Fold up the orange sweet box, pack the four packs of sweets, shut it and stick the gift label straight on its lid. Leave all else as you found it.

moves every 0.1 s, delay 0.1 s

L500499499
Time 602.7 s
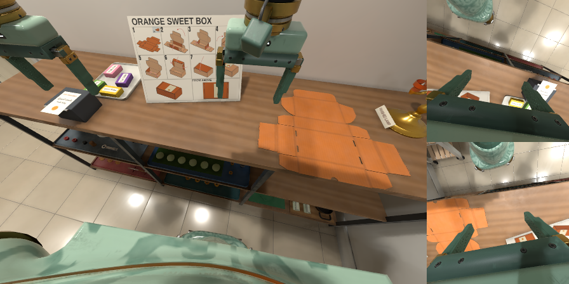C557 R516552312500600500401500514110e583504285 L415555320500600500401500515110e368513267 E508557

R500500499
B500499500
R500499499 L500500500 B500498499
B500497498
B500496498
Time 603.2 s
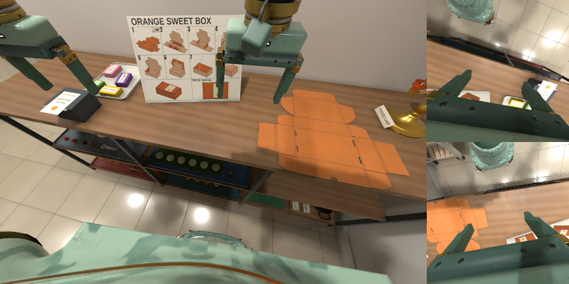C557 R516552312500600500401500515110e583504285 L415555320500600500401500515110e368513267 E508557

B500495498
B499495498
B499494497
B500493497
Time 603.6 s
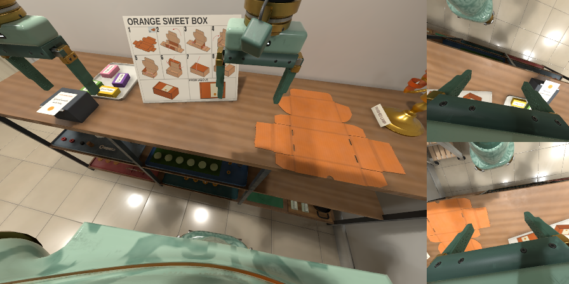C557 R516552312500600500401500514110e583504285 L415555320500600500401500515110e368513267 E508557

B500492497
B499491496
B499491496
B499491496
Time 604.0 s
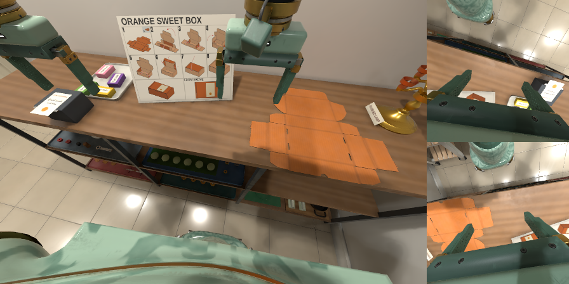C557 R516552312500600500401500514110e583504285 L415555320500600500401500515110e368513267 E508557

B499490496
B500489495
B500489495
B499489495
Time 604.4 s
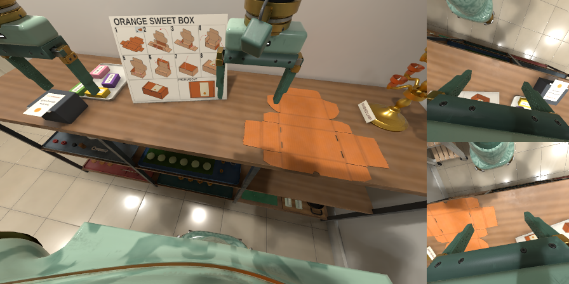C557 R516552312500600500401500514110e582504286 L415555320500600500401500515110e368513267 E508557

B499489495
B499489496
B499489496
B499489495
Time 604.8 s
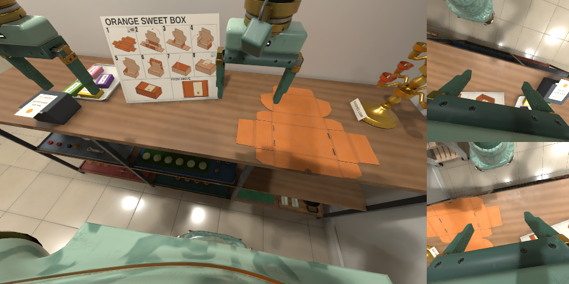C557 R516552312500600500401500514110e582504285 L415555320500600500401500515110e368513267 E508557

B500490495
B500490496
B499490496
B499491496
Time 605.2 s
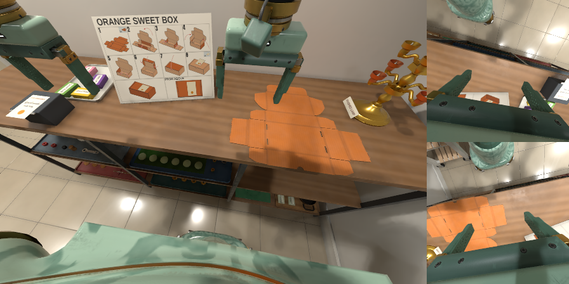C557 R516552312500600500401500514110e583504285 L415555320500600500401500515110e368513267 E508557

B499492496
B500492496
B500492497
B499493497
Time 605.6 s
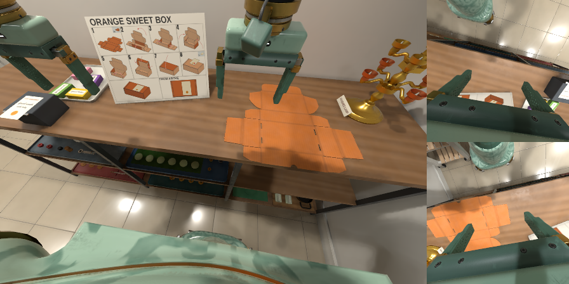C557 R516552312500600500401500514110e583504285 L415555320500600500401500515110e368513267 E508557

B499494497
B500495498
B500496499
B500497499
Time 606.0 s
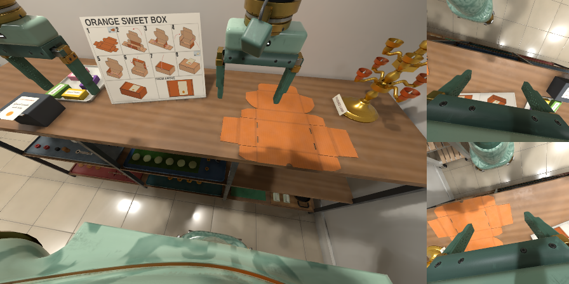C557 R516552312500600500401500514110e583504285 L415555320500600500401500515110e368513267 E508557

hold
B500499499
hold
hold
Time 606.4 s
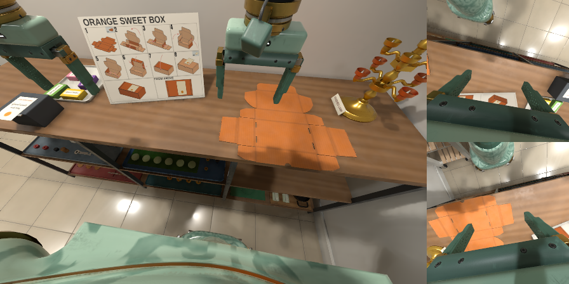C557 R516552312500600500401500514110e583504285 L415555320500600500401500515110e368513267 E508557

hold
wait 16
E495499
E478496
E451492
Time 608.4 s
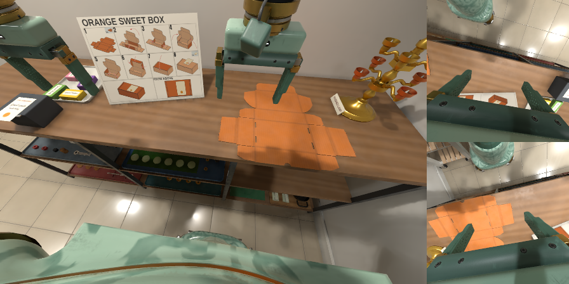C557 R515552312500600500401500513110e583504286 L414555319500600500401500514110e368513265 E508557

E420487
E390482
E366477
E348474
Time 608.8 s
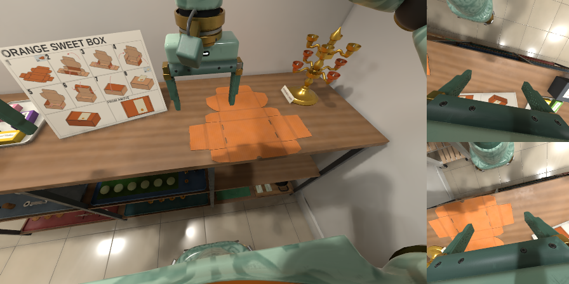C553 R487553313500600500402500479110e559505311 L389556285500600500402500479110e364514219 E488553

E340473
E339473
E348475
E365478
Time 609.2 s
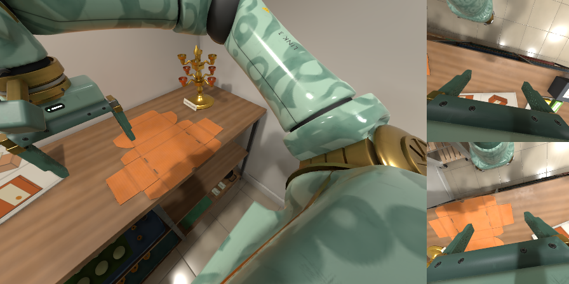C547 R437556287500600500437500422110e495508331 L379558204500600500437500423110e401516137 E449547

E391482
E422487
E455492
hold
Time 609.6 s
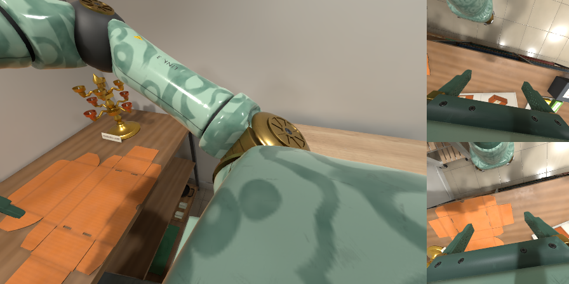C543 R418557254500600500478500402110e450509318 L402560153500600500478500403110e452518103 E423542

hold
hold
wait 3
E502500
E516503
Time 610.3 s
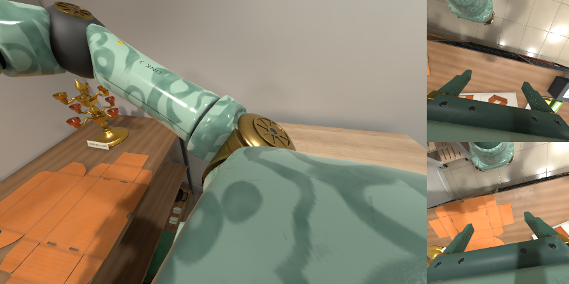C542 R417558250500600500482500402110e446509316 L406560149500600500482500402110e457518101 E420542

E542506
E574511
E605515
E631519
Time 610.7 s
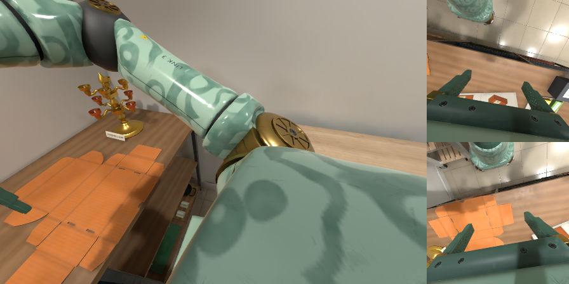C543 R421557261500600500469500405110e459509323 L396560162500600500468500405110e440518108 E428543

E650522
E659523
E657523
E646522
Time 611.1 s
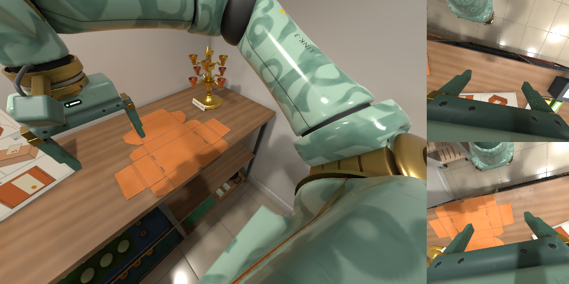C548 R453555299500600500421500439110e519507329 L376558232500600500420500439110e382516162 E462548

E626519
E598515
E564509
hold
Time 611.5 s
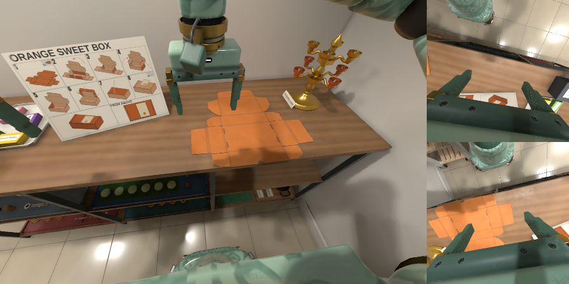C553 R498554313500600500400500492110e569505302 L397556298500600500400500492110e364514236 E495553

hold
hold
hold
hold
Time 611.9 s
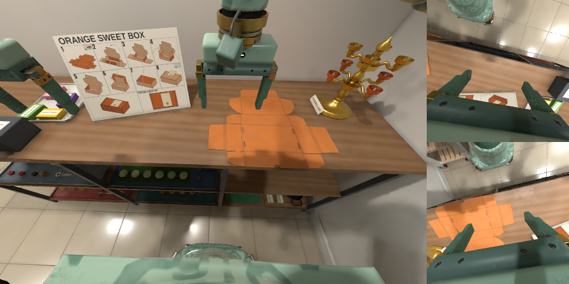C554 R507553313500600500400500504110e577505293 L406556310500600500400500504110e365514252 E502554

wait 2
B501501494
B504502479
B508503461
B510504450
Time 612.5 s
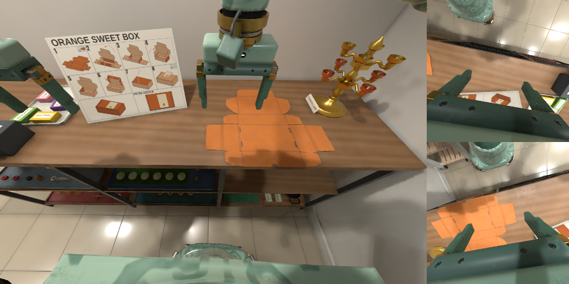C554 R508553313500600500400500504110e576505295 L406556310500600500400500504110e365514250 E502554

B510504450
B508504460
B505503477
hold
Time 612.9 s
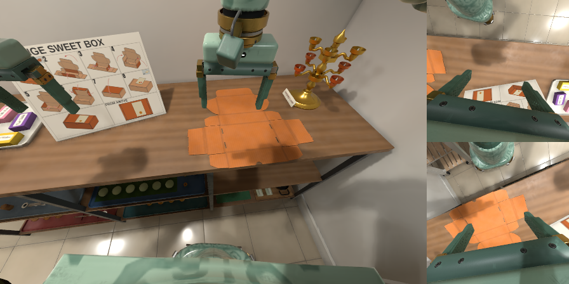C554 R507553313500600500400500504110e576505294 L405556310500600499400500504110e365514251 E502554

hold
hold
hold
hold
hold
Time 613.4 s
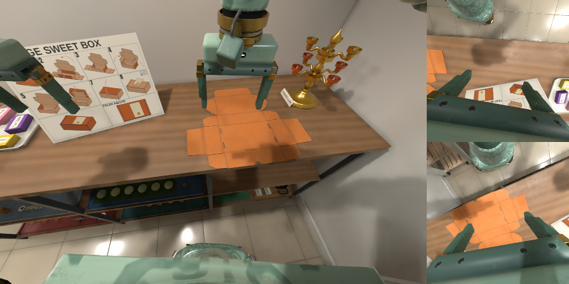C554 R507553313500600500400500504110e577505293 L406556310500600500400500504110e365514252 E502554

R503500501485497518496 L503497512502499503495e506495512
R507500503471495535493 L506495526503498506491e511492523
R512501508469503543500 L510494533504497508500e515491529
R511499509471513541496 L509494532505497507495e516491527
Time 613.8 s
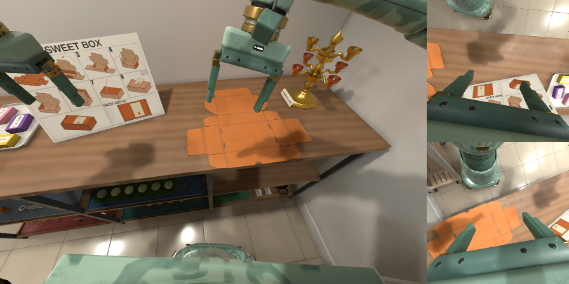C554 R509553314469592474405469504103e586516294 L407554317494600502400494502101e367512257 E502554

R509496509471523537500 L510495529505498506500e516492525
R510495512470529532497 L514498527504498505496e519491526
R513496516466534527500 L518500527504499504500e518491522
R515496518463536523496 L519501527504499503496
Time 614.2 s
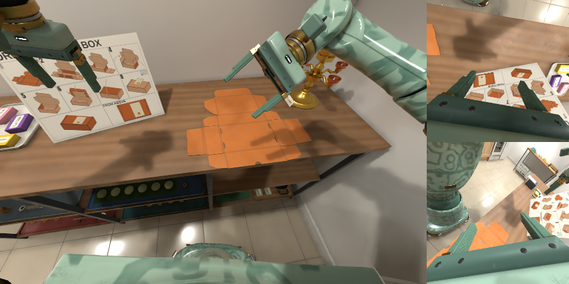C554 R513552319420548465441439553096e603542288 L412553330485599507401486498092e375508268 E502554

R515496519460535520500 L520502525504500502500
R516498520458535519497e527527462 L521504523504500501497
R517500521457534518500 L523506522504500501500
R518501521456532518496 L524507521503500500496
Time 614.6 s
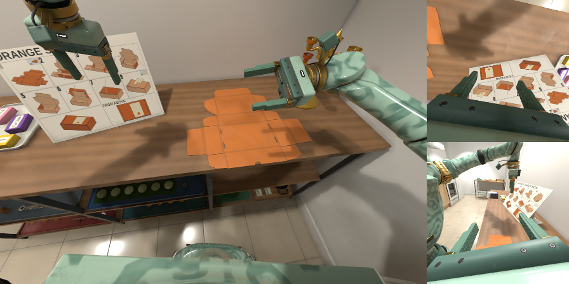C554 R520551327400509496494477597089e615558273 L421555340483598512402483497085e383506278 E502554

R518501522456530520500 L525508519503500500500
R518503521459528520500 L524509516
R512502512474518513500 L515505509502501499500
R505501504490508505500 L505501503
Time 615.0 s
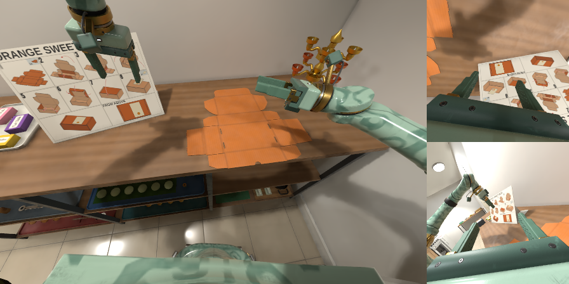C554 R527552336407492537531538587085e622562260 L431559348482597514402482496081e392506286 E502554

hold
R500500499500500500500
hold
hold
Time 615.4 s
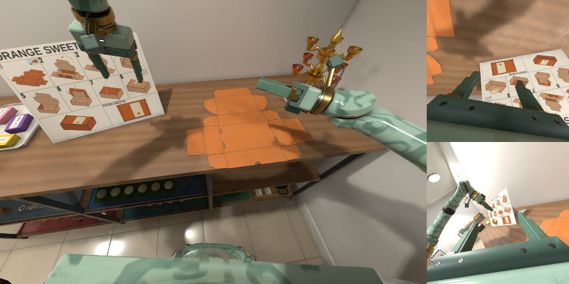C554 R527552336409492540533542584085e623562258 L431559348483597515401483497081e392506286 E502554

hold
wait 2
R499498499 L500499499
hold
L500499499
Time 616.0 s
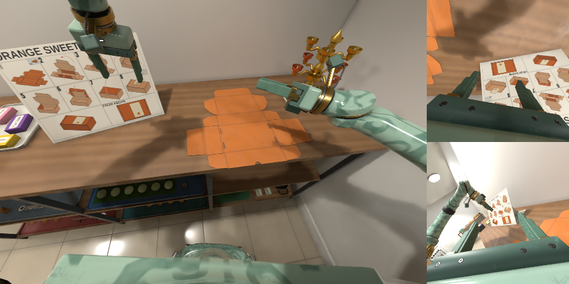C554 R527552336409492540533542584085e623562258 L431559348483597515401483497081e392506286 E502554

hold
hold
R509502508482511510497 L511505506500500499497
R518504517464522520500 L522510512501500499493
R523507520458526524496 L528513513501500498500
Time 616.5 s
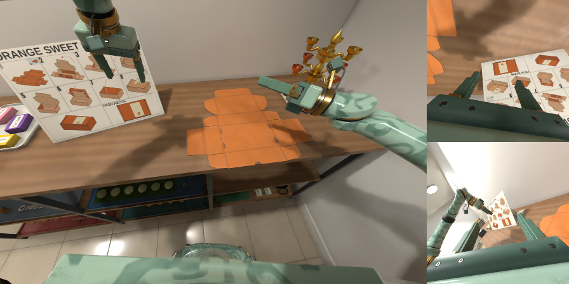C554 R530552339414491550536559572082e624561257 L434560350484597515401484497074e394507288 E502554

R523508519459526526493 L528513512501500497497
R521509518460526526500 L527514510500500497500
R521511517460526526496 L528515509500500497497
R521513517462526526500e493502512 L528516508500499496500
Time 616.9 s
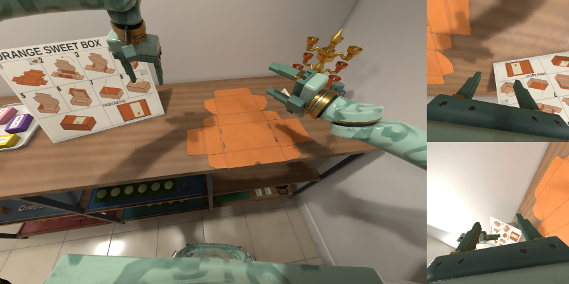C554 R539556347440504580521597511071e626558255 L446566355487598515401487497068e402509294 E502554

R519515516463528526497e490507517 L528517507500499496497
R519516515465531526500 L528517505500499496500
R520516514467534525496 L528518503499499496497
R521517514469537524500 L528518502498499495500
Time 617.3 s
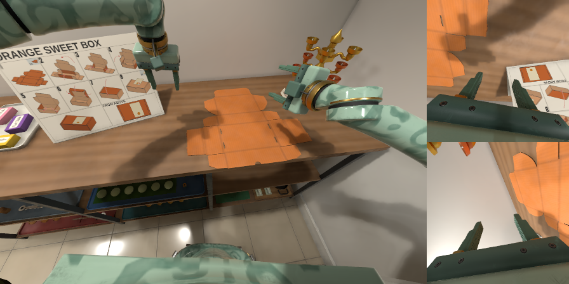C554 R547562354470532590475588460064e622559262 L458574358492599514400493495062e410513299 E502554

R521516513472541523497e471502537 L527518502498499495497
R522517512475546522500e467499539 L527519500498499495500
R521515510478546519500 L525518499498499495500
R512508505487529511500 L516511499
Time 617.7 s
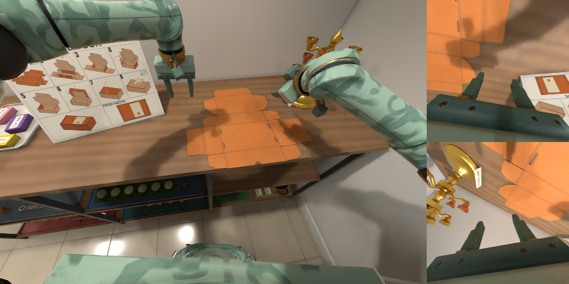C554 R557570359506562578424553463061e611561276 L470582358498599511400499494059e418519303 E502554

L506503499
R501499499499503500500
hold
hold
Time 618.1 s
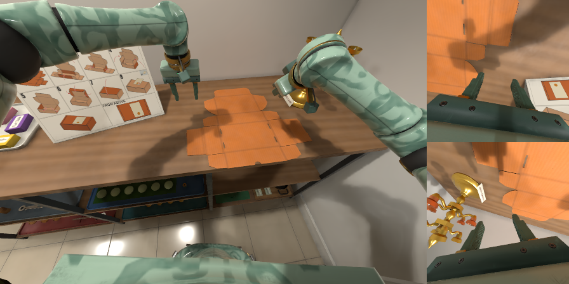C554 R559571360515569571415546474061e605560282 L472584358500599510400501493059e420521304 E502554

hold
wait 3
R501500499
hold
hold
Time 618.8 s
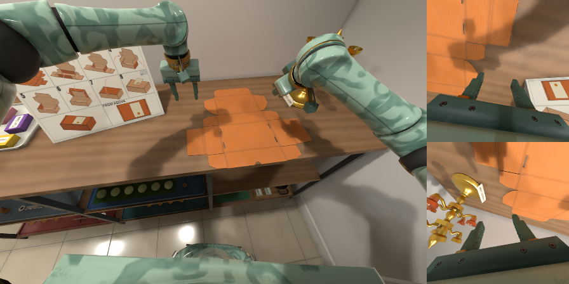C554 R559571360515569571415546474061e605560282 L472584358500599510400501493059e420521304 E502554

hold
R508511504491516505496 L511508498499499498497
R516523508480531510493 L522516497497498496500
R516535509471530511500 L527521496496497495497
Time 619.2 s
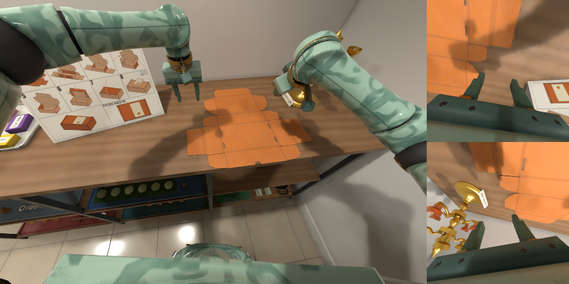C554 R561575362521576561409539483054e603560284 L475586358502600509400503492056e421522305 E502554

R513541506466521513496 L526520494496497495494
R507538503468508518500 L523517493497498496500
R503531502474497524500 L519514494497499497500
R502526502478493526500 L517512495497498497500
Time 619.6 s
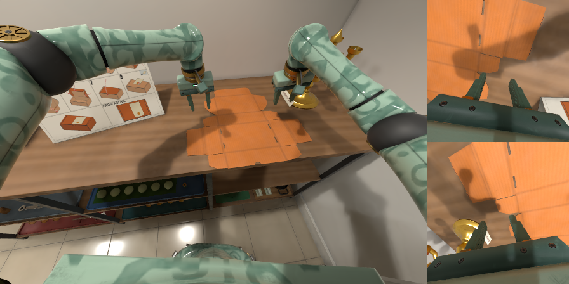C554 R566591364511598515401512493050e591556292 L486594356508600503401508488050e428528306 E502554

R501517501487495518500 L511507497
R499506500496498507500 L503503499500500499500
hold
hold
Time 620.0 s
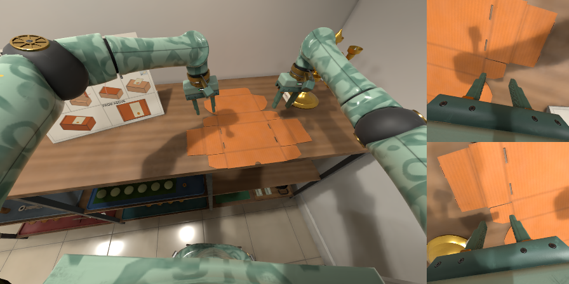C554 R566597365489599498401489487050e585555295 L489597355510599501401510487050e431530307 E502554

R499512500 L501513498
R497524500 L502527497
R497528500500499500500 L502532497
R498522500 L502527498
